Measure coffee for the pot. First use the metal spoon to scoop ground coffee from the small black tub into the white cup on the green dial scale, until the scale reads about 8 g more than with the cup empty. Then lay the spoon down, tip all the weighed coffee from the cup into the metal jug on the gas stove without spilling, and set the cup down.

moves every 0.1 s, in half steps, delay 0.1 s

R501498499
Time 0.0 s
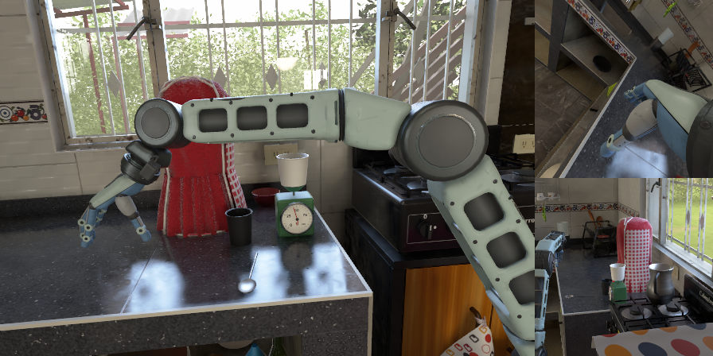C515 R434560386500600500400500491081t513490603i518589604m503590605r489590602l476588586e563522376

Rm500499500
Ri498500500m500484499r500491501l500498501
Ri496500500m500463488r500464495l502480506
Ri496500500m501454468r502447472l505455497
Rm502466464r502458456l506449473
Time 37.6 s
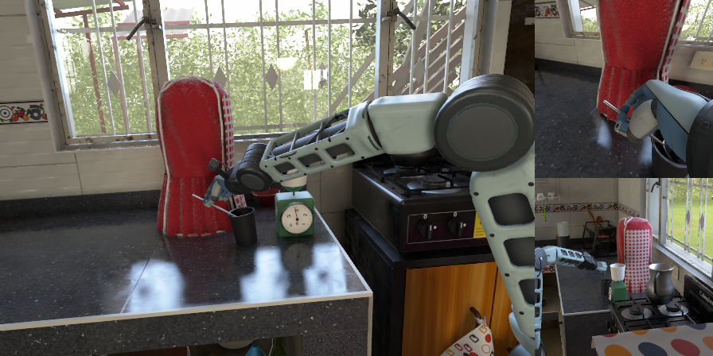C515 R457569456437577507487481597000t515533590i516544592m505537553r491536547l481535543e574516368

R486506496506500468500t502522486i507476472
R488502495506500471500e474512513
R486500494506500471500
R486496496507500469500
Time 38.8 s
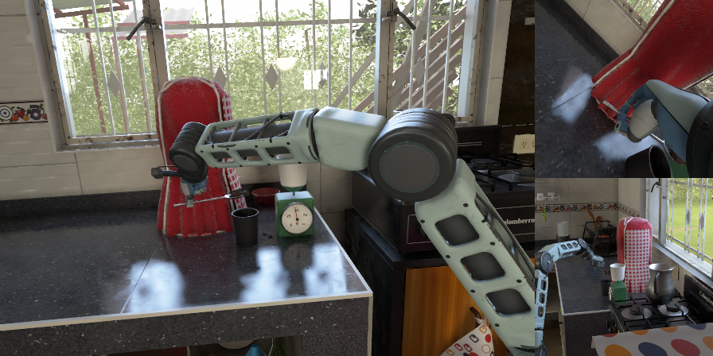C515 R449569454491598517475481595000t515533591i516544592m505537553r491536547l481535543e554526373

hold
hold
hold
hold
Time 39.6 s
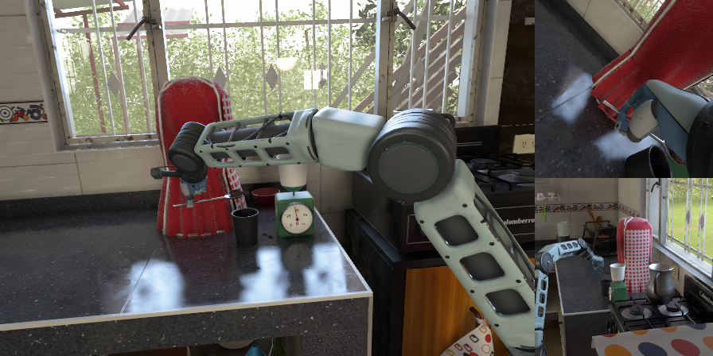C515 R448569454491598517475482595000t515533591i516544592m505537553r491536547l481535543e554526373

hold
R507488499501498499500
R511476501501496499500
R520460501500494497500
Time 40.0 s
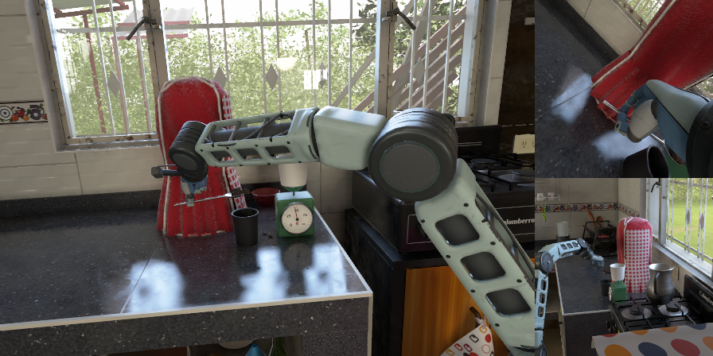C515 R449567454491598517474481595000t515533591i516544592m505537553r491536547l481535543e555526373

R530446500499492496500
R542434502500490494500
R551430503502488493500
R559430503500484492500
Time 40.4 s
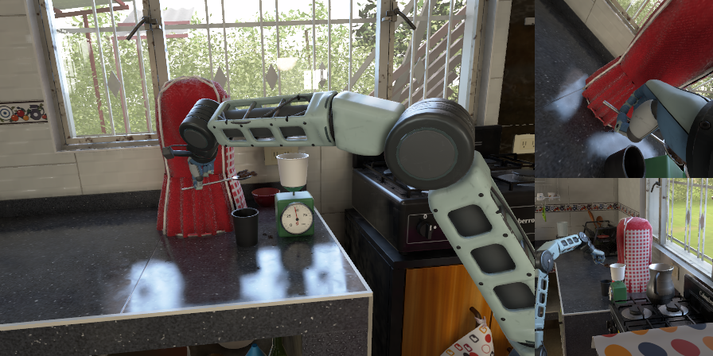C515 R458554455494598517466482592000t515533591i516544592m505537553r491536547l481535543e564521374

R565436504500482492500
R572440505500482492500
R575450506502480493500
R579464504502478496500
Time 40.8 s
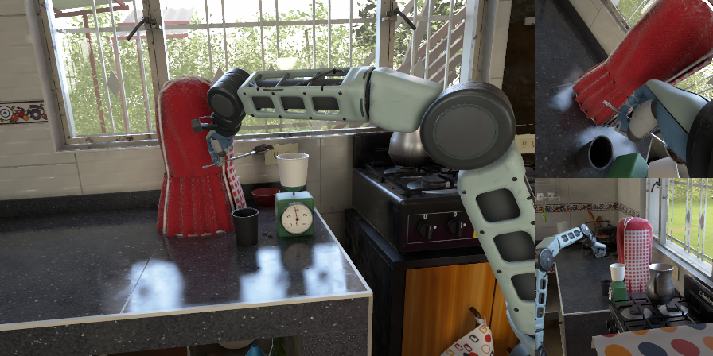C515 R472542456498599517452484586000t515533591i516544592m505537553r491536547l481535543e577515374

R580478506500480497500
R575492506500482500500
R562504503500484500500
R544508501500488500500
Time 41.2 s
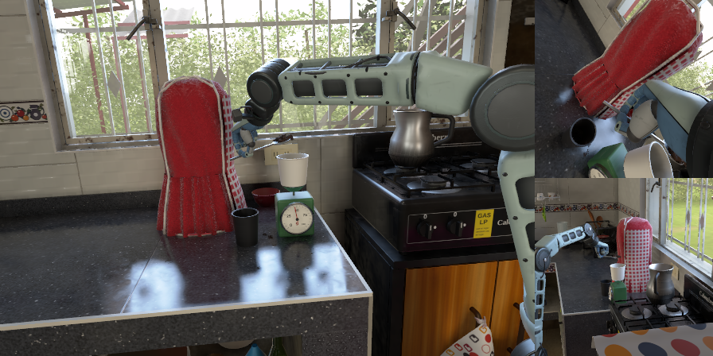C515 R488540458496598517441484579000t515533591i516544592m505537553r491536547l481535543e593510372

R527508500500492500500
R516504499
hold
hold
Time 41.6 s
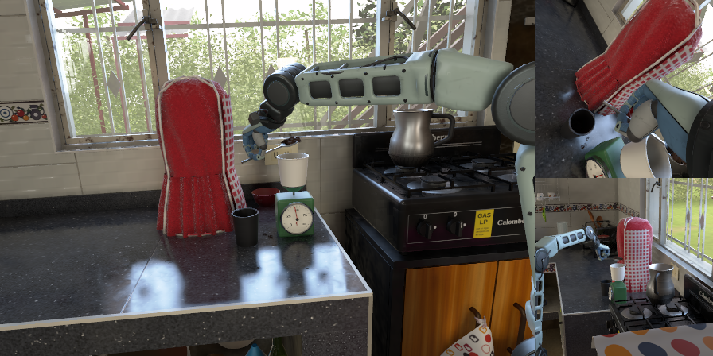C515 R491542458495598517438484577000t515533591i516544592m505537553r491536547l481535543e597510372

hold
hold
hold
hold
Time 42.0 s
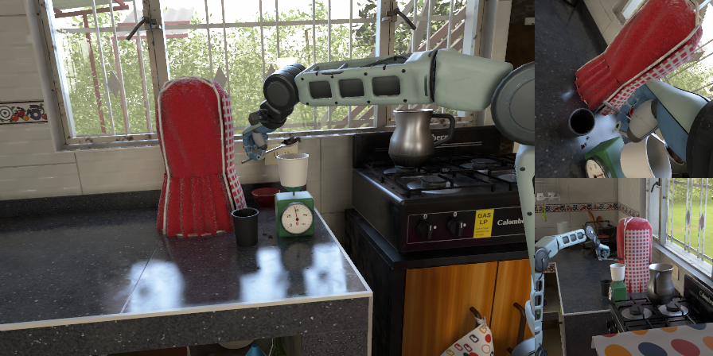C515 R491542458495598517438484577000t515533591i516544592m505537553r491536547l481535543e597510372

R501492499495500507500
R501486499491500514500
R504480499485500519500
R504476499480500526500
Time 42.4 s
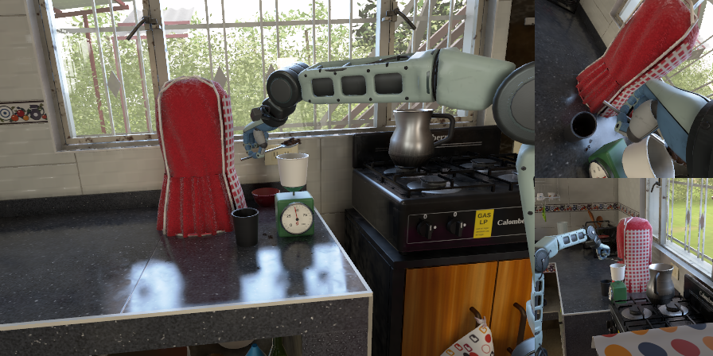C515 R491540458487599510439484578000t515533591i516544592m505537553r491536547l481535543e598509372

R506472500479500530500
R507472502479502530500
R508472503479502530500
R512472505479500530500
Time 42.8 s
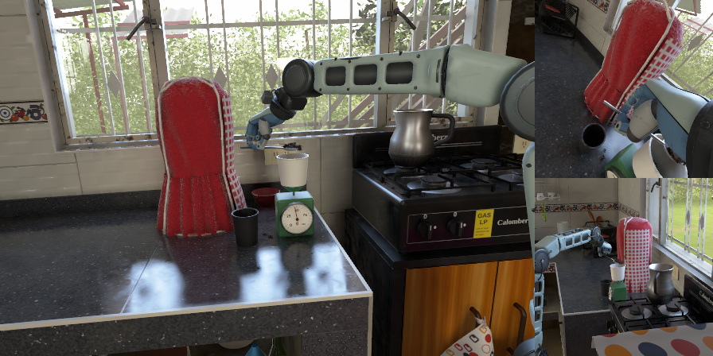C515 R491534458465593494444484581000t515533591i516544592m505537553r491536547l481535543e602509372

R515470508479500530500
R514470506479500530500
R515470508479500530500
R521470511479500530500
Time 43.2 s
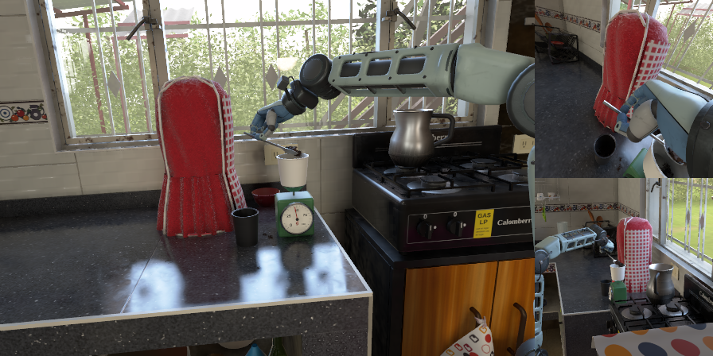C515 R493528459445581480447485584000t515533591i516544592m505537553r491536547l481535543e605508372

R522470513479500530500
R521472511480500529500
R516476509484500525500
R512480505489500518500
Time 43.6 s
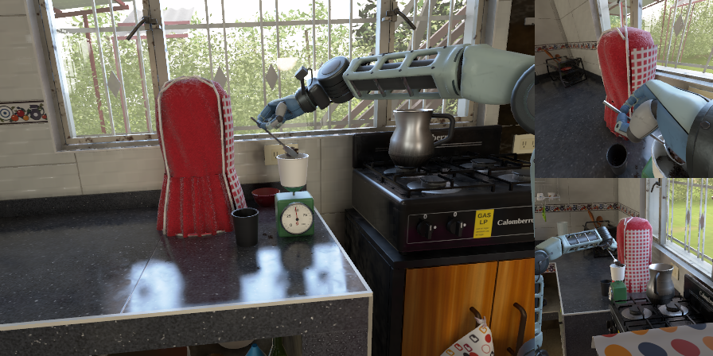C515 R496522462430564469450486586000t515533591i516544592m505537553r491536547l481535543e607508373

R510488502492500509500
hold
hold
hold
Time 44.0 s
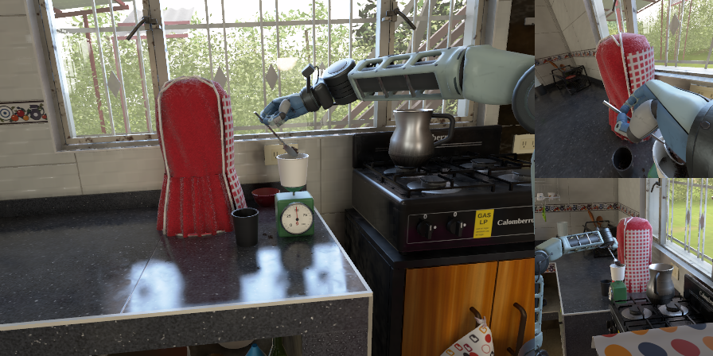C515 R497521462427560467451487586000t515533591i516544592m505537553r491536547l481535543e608508373

hold
hold
R500498497
hold
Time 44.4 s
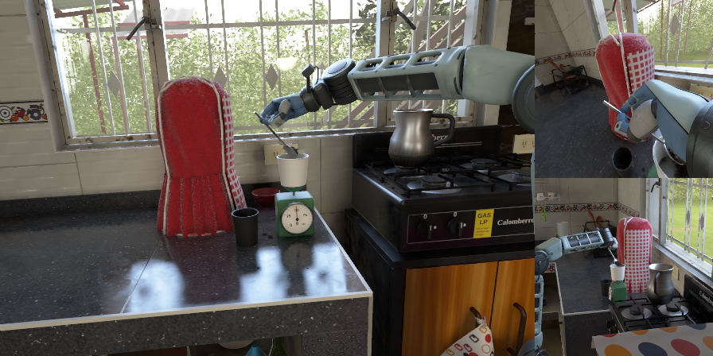C515 R497521462427560467451487586000t515533591i516544592m505537553r491536547l481535543e608508373

hold
hold
R507494502498500504500
R511490503495500510500
R518486508488500516500
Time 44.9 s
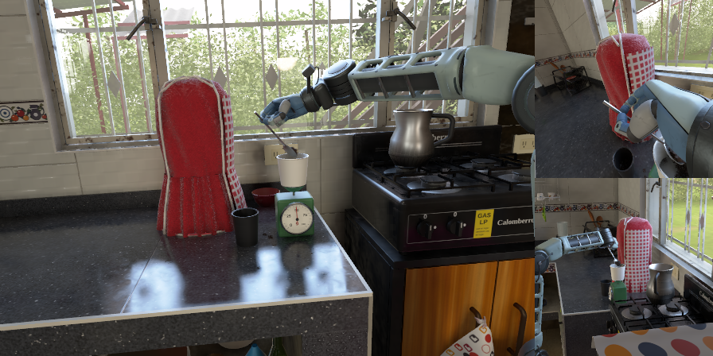C515 R498520463425557466451487586000t515533591i516544592m505537553r491536547l481535543e608508373

R523484511485500522500
R526482514484500525500
R522482513486500523500
R518484511488500519500
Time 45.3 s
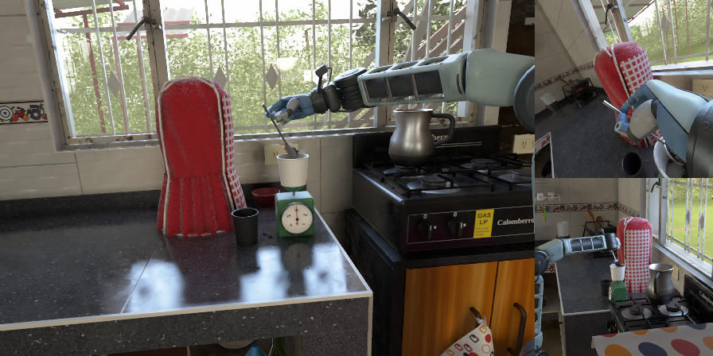C515 R502517466417539461453489588000t515533591i516544592m505537553r491536547l481535543e609508373

R514490506492498512500
R508494500497500505500t502521487i507476471
R504496499499500501500
hold
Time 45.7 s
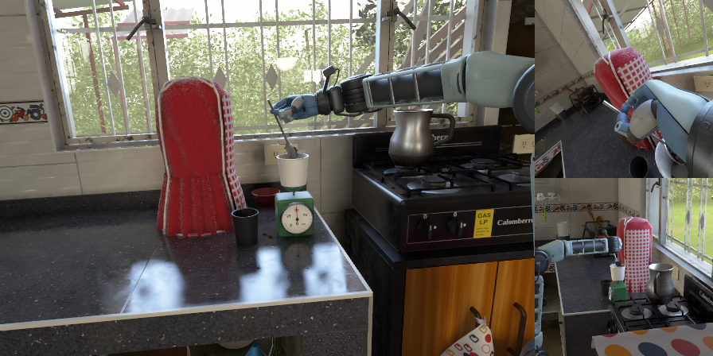C515 R504515467415533459453490588000t515533591i516544592m505537553r491536547l481535543e609508373

R501498499
hold
hold
hold
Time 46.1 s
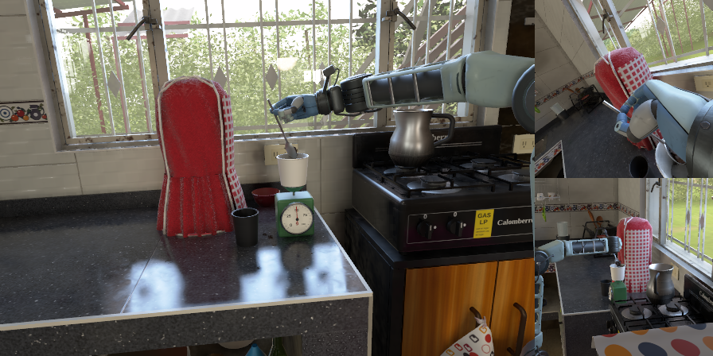C515 R504515467415533459453490588000t515533591i516544592m505537553r491536547l481535543e609508373

R507496502497500505500
R514494506491500511500
R521492511486500518500
R526490514483500523500
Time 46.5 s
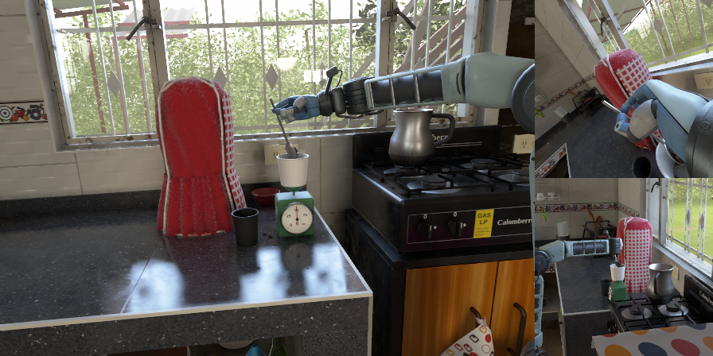C515 R506514468413524457454492588000t515533591i516544592m505537553r491536547l481535543e609508374

R522490513485500522500
R516492509489500515500
R510496505494500508500
hold
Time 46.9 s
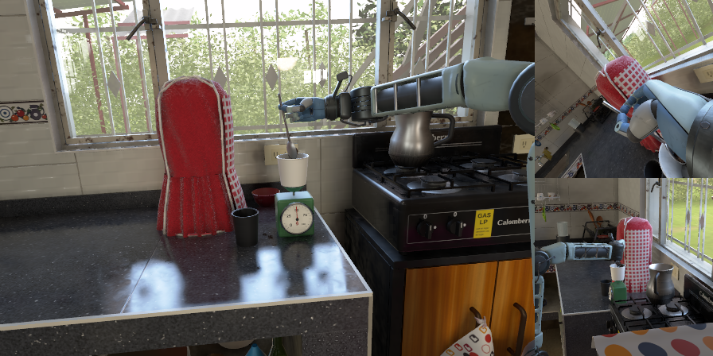C515 R509513471411509455455494589000t514533591i516544592m505537553r491536547l481535543e609508375

hold
hold
hold
hold
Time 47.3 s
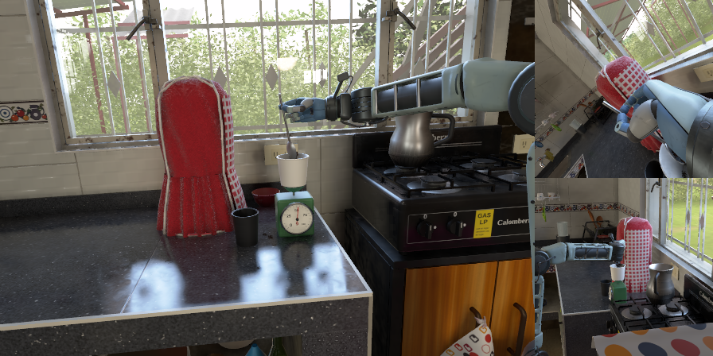C515 R509513471411509455455494589000t514533591i516544592m505537553r491536547l481535543e609508375

hold
hold
hold
hold
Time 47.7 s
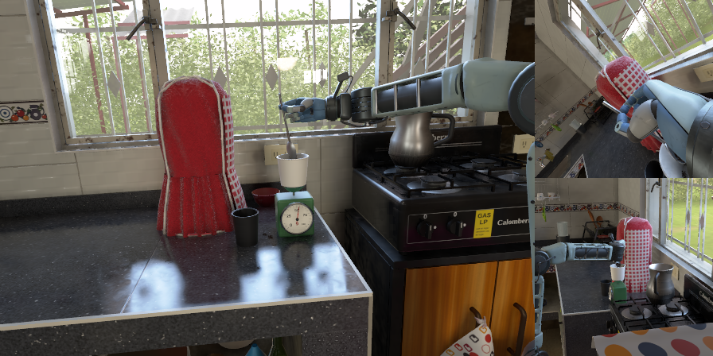C515 R509513471411509455455494589000t514533591i516544592m505537553r491536547l481535543e609508375

hold
R499498496503500497500
R495500491506500492500
R489502488511500485500
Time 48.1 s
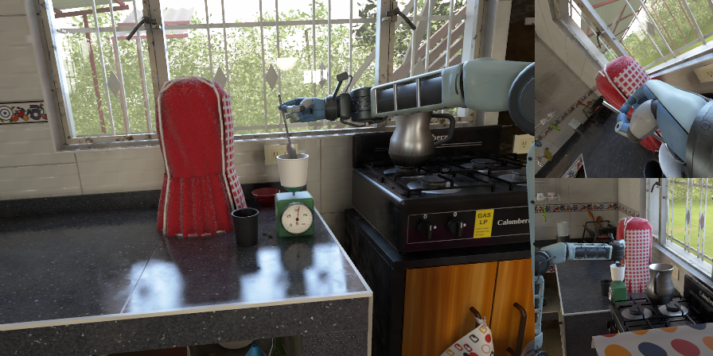C515 R508513470411513456455494589000t514533591i516544592m505537553r491536547l481535543e609508374

R484506485515500481500
R478508479518500476500
R474510477520502471500
R476510479521502470500
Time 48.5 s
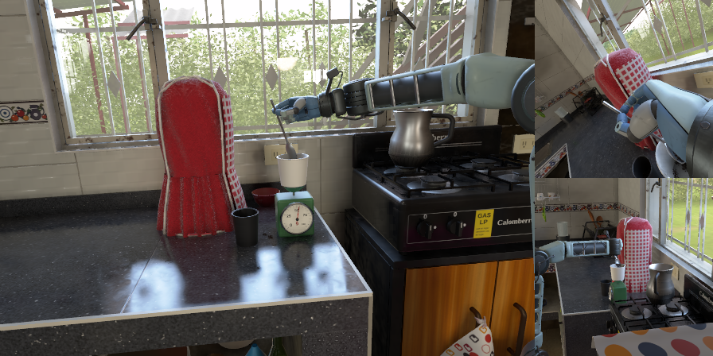C515 R503516467415534459454491588000t514533591i516544592m505537553r491536547l481535543e609508373

R476508479521500470500
R478510479523500469500
R480510480523500469500
R482510483521500470500
